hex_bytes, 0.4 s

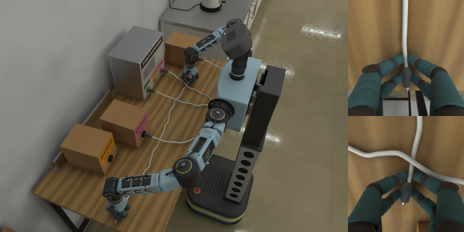R 102 1249 1356, 2 100 3, -92 1 38, 6, tips 19 -4 130, 19 18 130, -19 15 131, -19 -16 131. L -247 1249 494, -1 100 -3, 93 -1 -37, 3, tips 19 9 132, 19 -10 132, -19 -12 130, -19 15 130. Base. Camera 2118, 0 76 65, 100 0 0

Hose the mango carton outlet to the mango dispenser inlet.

73D7CE46880E5E47F9FFF7FF8E37578006B170E8006BD6E780094B6F59C278E607827800AAFFFF8008008008008008008008008008007F37FA800800800
